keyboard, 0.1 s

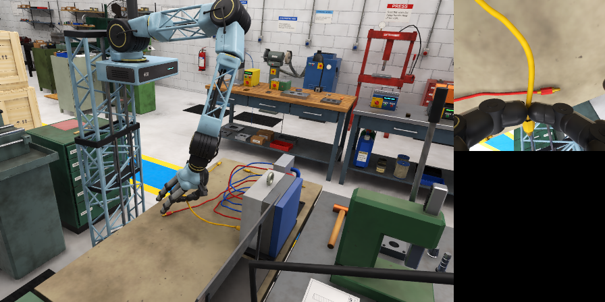R -128 644 988, -25 94 24, -87 -11 -48, 0, tips 0 -14 158, 30 95 176, 0 9 161, -30 95 177. Base. Camera 746, 2 40 92, 100 -5 0

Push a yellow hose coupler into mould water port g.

> d2 r6 e4
